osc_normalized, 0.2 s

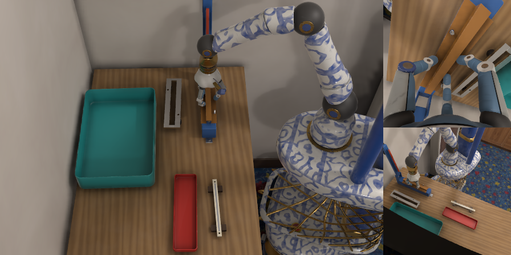R 508 26 75, 0 1 -100, 94 33 1, 44, tips 0 -30 147, 26 15 147, -26 15 147. Camera 159 1132 1448, 21 -56 -80, -94 -33 -2

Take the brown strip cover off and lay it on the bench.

[0.000, 0.000, 0.000, 0.000, 0.000, 0.000, 0.46, 0.000, 0.000, 0.000, 0.000, 0.000, 0.000, 0.000, 0.000, 0.000]
